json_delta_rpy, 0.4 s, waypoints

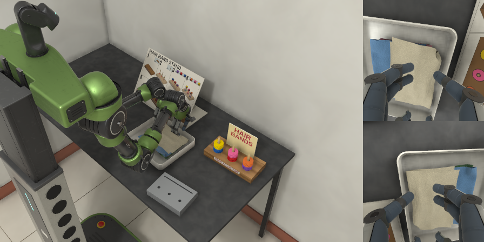R 586 -98 865, -15 0 -99, -99 1 15, 33, tips 0 -26 146, 12 24 147, -12 25 147. L 587 24 865, -15 0 -99, 99 0 -15, 34, tips 0 26 145, 12 -25 147, -12 -25 146. Base. Camera -411 -1019 2214, 54 49 -69, 67 -74 0

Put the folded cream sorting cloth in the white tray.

{"right": {"position": {"x": -39.8, "y": -1.3, "z": 24.3}, "rotation": {"roll": -0.2, "pitch": -5.6, "yaw": 0.0}, "grip": 0.33, "thumb": {"thumb_x": 0.0, "thumb_y": -4.7, "thumb_z": 0.0}, "index": {"index_x": 0.0, "index_y": 4.8, "index_z": 0.0}, "middle": {"middle_x": 0.0, "middle_y": 4.4, "middle_z": 0.0}}, "left": {"position": {"x": -39.1, "y": -0.5, "z": 24.2}, "rotation": {"roll": 0.3, "pitch": -5.9, "yaw": -0.1}, "grip": 0.34, "thumb": {"thumb_x": 0.0, "thumb_y": 3.9, "thumb_z": 0.0}, "index": {"index_x": 0.0, "index_y": -4.8, "index_z": 0.0}, "middle": {"middle_x": 0.0, "middle_y": -4.9, "middle_z": 0.0}}, "base": {"forward": 0.0, "left": 0.2, "turn_left": 0.0}}
